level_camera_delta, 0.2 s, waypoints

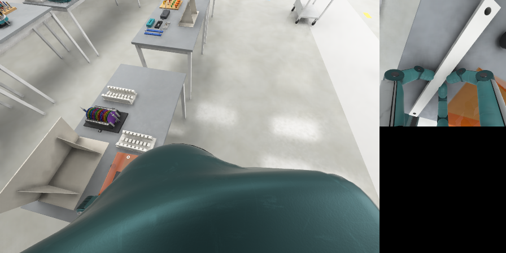R -444 871 -116, 1 100 4, 21 -4 98, 22, tips 0 -26 137, 14 8 134, -13 7 137. Base. Camera 1674, 0 89 46, 100 0 0

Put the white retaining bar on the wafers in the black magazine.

R500484500500499501486t500509496i496498497m508495494
